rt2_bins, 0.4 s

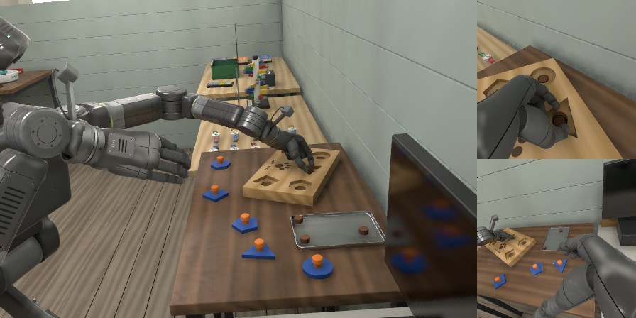R 461 -21 1096, -24 73 -64, 96 29 -2, 96, tips 15 -12 123, 21 106 124, 4 106 125, -13 107 122, -28 104 102. L 620 527 864, 54 -10 -83, -17 -99 1, 16, tips 16 -25 124, 15 -68 125, 6 -44 69, -10 -41 61, -22 -40 55. Camera 878 -621 1377, -36 85 -38, 93 35 -8

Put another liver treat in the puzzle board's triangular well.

0 128 128 128 128 128 128 0 128 128 128 128 128 128 128 128 128 128 128 128 128 128 128 128 128 135 88 152 124 243 128 122 127 129 135 127 128 128 124 128 128 124 129 127 125
